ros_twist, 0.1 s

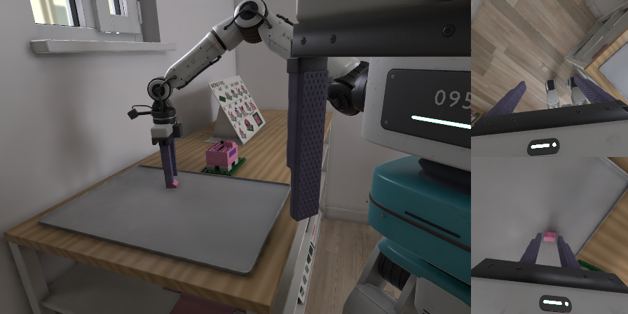R 371 -613 40, -1 0 -100, -51 -86 1, 42. L 428 104 263, 0 0 -100, 0 -100 0, 128. Base. Camera 582 201 386, -44 -83 -34, -88 48 -3

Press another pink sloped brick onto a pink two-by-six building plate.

right_twist: {linear: {x: 0.000, y: 0.004, z: -0.049}, angular: {x: 0.00, y: 0.00, z: 0.00}}
right_gripper: {position: 0.042}
left_twist: {linear: {x: 0.000, y: 0.000, z: 0.000}, angular: {x: 0.00, y: 0.00, z: 0.00}}
left_gripper: {position: 0.128}
cmd_vel: {linear: {x: 0.000, y: 0.000}, angular: {z: 0.00}}
